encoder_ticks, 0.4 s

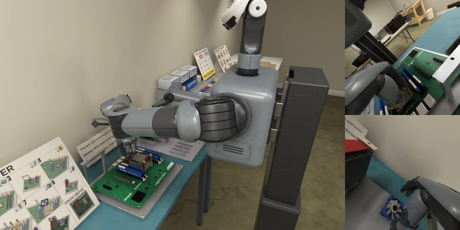R joints 7 43 -3 95 37 -62 11, 585 -442 54, 0 1 -100, 100 -5 0, 76, tips 17 0 123, 28 93 125, 6 93 125, -13 41 67. L joints 75 14 -76 58 104 -108 -136, 520 7 80, -1 1 -100, 96 -27 -1, 9, tips 16 -32 123, 24 -57 125, 6 -58 125, -14 -43 56. Torso joints 711. Base. Camera -33 741 702, 37 -83 -43, -91 -41 0
2124,2533,2016,3124,2467,1348,2177,76,17,0,123,28,93,125,6,93,125,-13,41,67,2905,2210,1188,2708,3230,820,504,9,16,-32,123,24,-57,125,6,-58,125,-14,-43,56,711,0,0,2048

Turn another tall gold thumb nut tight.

2124,2532,2015,3126,2465,1347,2179,76,16,0,124,28,93,125,6,93,125,-13,41,67,2861,2308,1244,2788,3299,944,785,20,16,-28,123,25,-65,125,6,-66,124,-14,-41,61,711,0,0,2048
